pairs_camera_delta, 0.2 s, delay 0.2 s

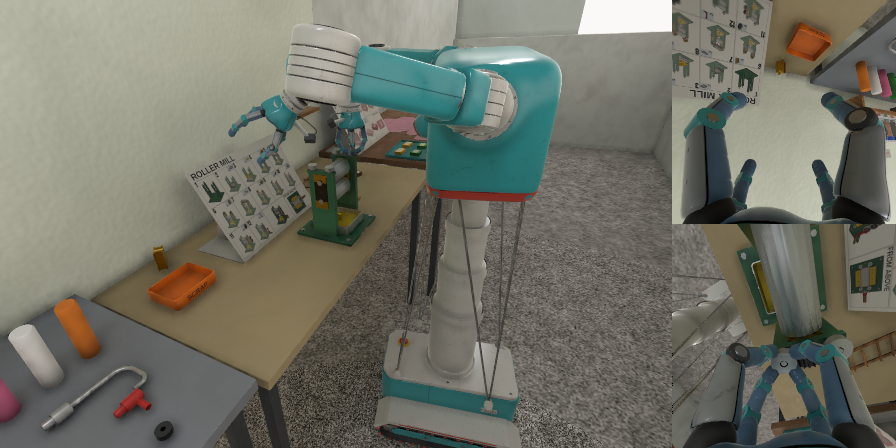R 51 -236 1164, 5 86 50, -4 -50 87, 21, tips 0 -17 122, 17 0 122, 0 17 122, -17 0 122. L -195 -196 854, -73 55 40, 41 82 -39, 103, tips 0 59 123, 59 0 123, 0 -58 124, -59 0 123. Base. Camera 619, -6 -87 -49

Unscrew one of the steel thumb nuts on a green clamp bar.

R: position x=-1 y=+0 z=-2 rotation rx=-3.0 ry=-44.0 rz=-25.1 grip=-15 thumb thumb_x=+0 thumb_y=+10 thumb_z=-5 index index_x=-17 index_y=+0 index_z=-9 middle middle_x=+0 middle_y=-16 middle_z=-8 ring ring_x=+17 ring_y=+0 ring_z=-9 | L: position x=+0 y=+0 z=+0 rotation rx=+0.1 ry=+0.0 rz=-0.1 grip=+1 thumb thumb_x=+0 thumb_y=+0 thumb_z=+0 index index_x=+0 index_y=+0 index_z=+0 middle middle_x=+0 middle_y=+0 middle_z=+0 ring ring_x=+0 ring_y=+0 ring_z=+0
